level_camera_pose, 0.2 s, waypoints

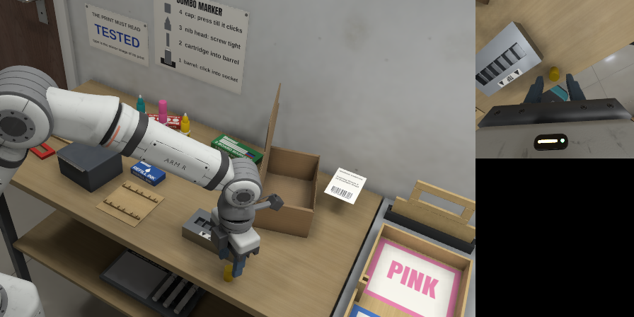R 53 763 603, 0 100 -1, 53 0 -85, 42. Base. Camera 819, 6 63 78, 100 -9 0
R513691401500600499553500415042 B500500500

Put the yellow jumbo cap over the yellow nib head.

R513694401
